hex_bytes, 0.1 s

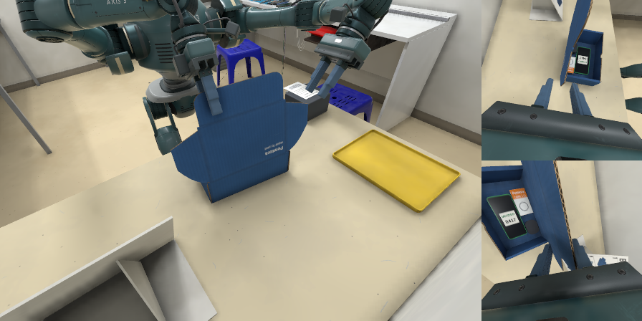R -75 266 446, 23 86 -46, 38 -51 -77, 39. L 163 289 547, -53 76 -36, -45 11 89, 34. Base. Camera 518, -4 68 73, 100 7 0

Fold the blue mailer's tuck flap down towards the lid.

7FA7687E5662803811B46800800800800800800B12800800800
